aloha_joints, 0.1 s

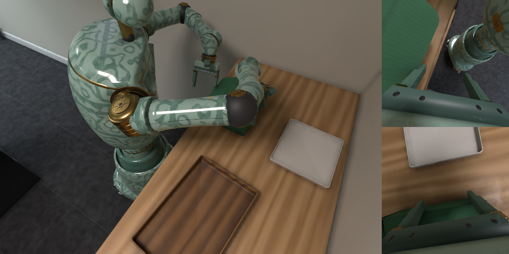R joints 119 21 -115 98 -126 94 89, 564 -129 77, 29 -24 -93, -64 -77 0, 103. L joints 87 46 -84 123 -110 88 -72, 376 97 48, -22 -36 -91, -86 51 1, 89. Torso joints 236. Base. Camera 237 -678 794, 5 59 -81, 99 -13 -4
[1.523, 0.799, -1.464, 2.155, -1.914, 1.544, -1.251, 0.81, 2.069, 0.364, -2.007, 1.713, -2.203, 1.641, 1.548, 0.93, 0.236, 0.000, 0.000, 0.000]

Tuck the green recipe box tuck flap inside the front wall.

[1.531, 0.766, -1.461, 2.119, -1.911, 1.548, -1.257, 0.82, 2.068, 0.364, -2.007, 1.714, -2.202, 1.640, 1.546, 0.93, 0.236, 0.000, 0.000, 0.000]
